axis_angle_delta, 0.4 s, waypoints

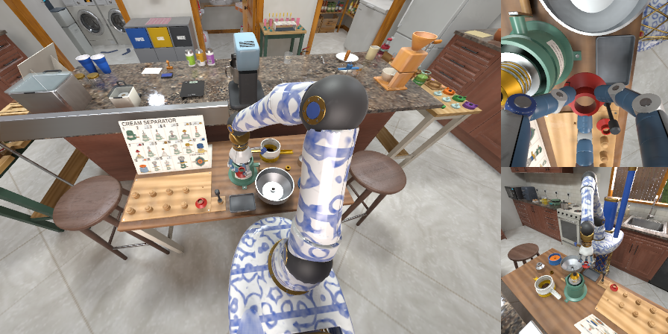R 443 132 192, -1 0 -100, -84 54 1, 26, tips 0 -19 146, 19 10 146, -19 11 146. Base. Head -6 54. Camera 13 143 800, 58 -7 -81, -11 -99 0

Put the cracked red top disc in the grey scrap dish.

position: -5.4 0.4 -7.9; rotation: 0.11 -0.01 0.99 1.8; gripper: 1.1; thumb: 0.0 1.4 -0.6; index: -1.6 -0.9 -0.8; middle: 1.7 -1.1 -0.9
base: 0.0 0.0 0.0
